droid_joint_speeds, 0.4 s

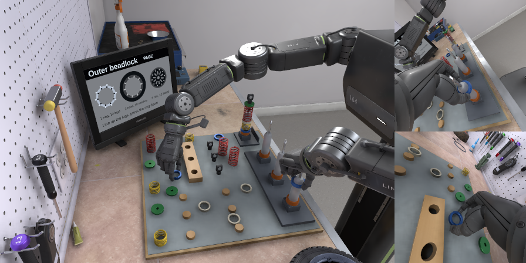R joints 81 15 -99 46 120 -46 -43, 653 -38 24, -6 5 -100, 49 87 1, 21, tips 13 15 104, 13 61 106, 5 36 62, -8 34 55, -18 33 50. L joints 99 64 -107 126 111 -48 -25, 372 130 121, -15 -4 -99, -19 98 -2, 19, tips 12 -16 104, 12 -57 105, 6 -38 53, -8 -36 47, -19 -35 43. Torso joints 767. Base. Camera 717 581 601, -16 -81 -57, -98 18 3

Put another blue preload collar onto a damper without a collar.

[0.00, 0.01, 0.00, 0.02, 0.00, 0.01, 0.01, 0.95, 0.000, 0.014, -0.003, 0.001, -0.015, -0.004, 0.000, 0.000, -0.003, 0.000, 0.000, 0.000, 0.000, 0.000, 0.000, -0.14, -0.11, -0.09, -0.24, 0.26, -0.02, -0.22, 0.95, 0.000, 0.000, 0.000, 0.000, 0.000, 0.000, 0.000, 0.000, 0.000, 0.000, 0.000, 0.000, 0.000, 0.000, 0.000, -0.001, 0.000, 0.000, 0.000]
